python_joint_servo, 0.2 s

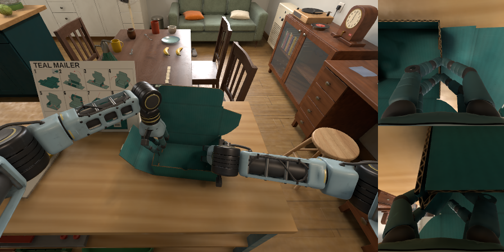R joints 58 37 -87 115 22 -83 -3, 494 -105 52, 62 -7 -78, 10 99 0, 40, tips 19 -22 129, 19 34 131, -19 22 129, -19 -21 129. L joints 73 28 -81 81 78 -90 -45, 510 121 75, -5 0 -100, 12 99 -1, 0, tips 18 6 130, 19 -3 129, -19 -6 129, -19 4 130. Torso joints 733. Base. Head 0 47. Camera 127 0 594, 68 0 -73, 0 -100 0
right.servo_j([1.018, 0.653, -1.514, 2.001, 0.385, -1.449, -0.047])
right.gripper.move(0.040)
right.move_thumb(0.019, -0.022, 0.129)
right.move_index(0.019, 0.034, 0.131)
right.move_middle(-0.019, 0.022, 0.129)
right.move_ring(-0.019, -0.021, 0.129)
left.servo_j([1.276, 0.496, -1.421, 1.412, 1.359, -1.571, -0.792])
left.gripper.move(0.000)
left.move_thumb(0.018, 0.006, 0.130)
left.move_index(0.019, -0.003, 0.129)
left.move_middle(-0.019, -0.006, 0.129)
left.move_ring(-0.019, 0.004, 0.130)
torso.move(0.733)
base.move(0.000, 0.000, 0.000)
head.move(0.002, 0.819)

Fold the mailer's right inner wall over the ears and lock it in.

right.servo_j([1.000, 0.656, -1.557, 2.015, 0.237, -1.460, 0.008])
right.gripper.move(0.021)
right.move_thumb(0.019, -0.019, 0.129)
right.move_index(0.019, 0.024, 0.130)
right.move_middle(-0.019, 0.018, 0.129)
right.move_ring(-0.019, -0.018, 0.129)
left.servo_j([1.259, 0.483, -1.433, 1.381, 1.353, -1.557, -0.803])
left.move_thumb(0.019, 0.003, 0.129)
left.move_index(0.019, 0.002, 0.127)
left.move_middle(-0.019, 0.000, 0.127)
left.move_ring(-0.019, -0.002, 0.128)
torso.move(0.732)
